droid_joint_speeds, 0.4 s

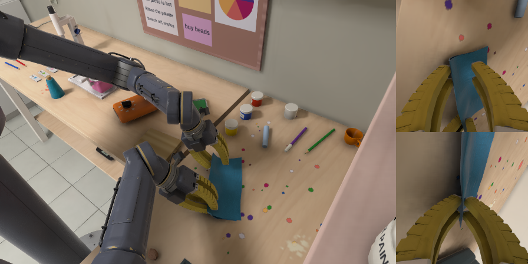R joints 63 24 -95 108 54 -109 43, 617 -81 27, 67 -12 -74, 73 -10 68, 3. L joints 48 21 -60 97 67 -107 -7, 650 67 28, 40 -7 -91, 90 -16 41, 36. Camera 594 -453 697, 0 70 -72, 100 -7 -6

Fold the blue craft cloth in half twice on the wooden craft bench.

[0.06, -0.04, -0.23, 0.04, -0.24, -0.10, -0.31, 0.95, 0.18, 0.08, 0.03, 0.11, 0.52, -0.37, 0.21, 0.55]
